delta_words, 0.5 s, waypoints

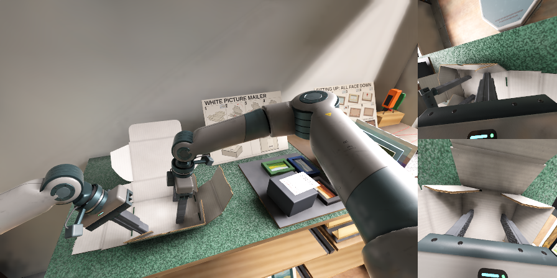R -107 557 431, -16 99 -4, 26 0 -96, 81. L -196 532 339, 48 87 13, -84 50 -22, 0. Base. Camera 573, 0 53 85, 100 0 0

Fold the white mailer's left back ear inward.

R down 11 tipaway 0 L left 101 up 8 away 26 tipaway 6 ccw 1 tipleft 1 open 1 B500500500
